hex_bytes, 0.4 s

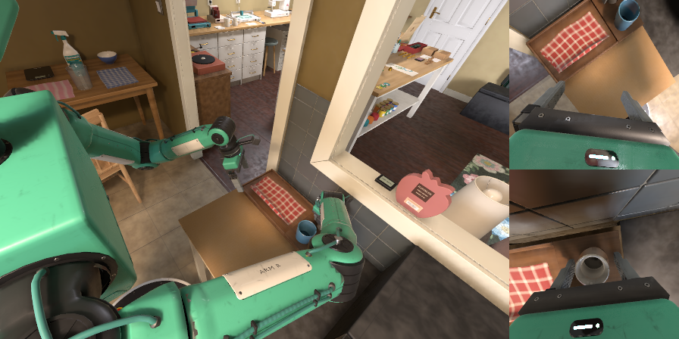R 356 815 503, 21 97 15, 62 -1 -78, 74. L 5 622 573, 35 94 -4, -12 0 -99, 110. Base. Camera 855, 6 71 70, 100 -8 0

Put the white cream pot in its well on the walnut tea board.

81C7FA72280080080052A80080080080080080000C800800800
